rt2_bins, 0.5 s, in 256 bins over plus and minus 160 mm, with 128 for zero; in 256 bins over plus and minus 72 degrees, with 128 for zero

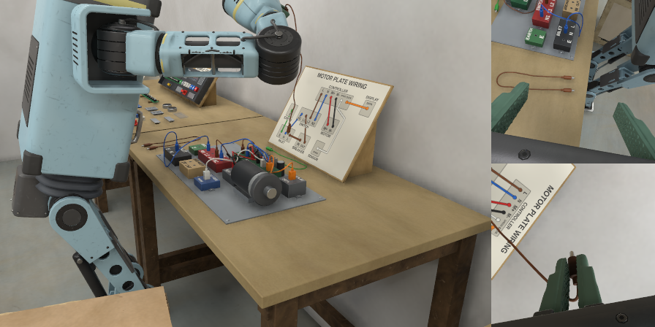R 533 -97 466, 88 28 -39, 5 76 65, 10. L 212 380 250, 0 -70 -71, -100 -1 1, 99. Base. Camera -190 -1262 518, 43 83 -35, 89 -46 0

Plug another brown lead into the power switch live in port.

0 124 226 125 134 129 136 254 128 128 128 128 128 128 25 128 128 128
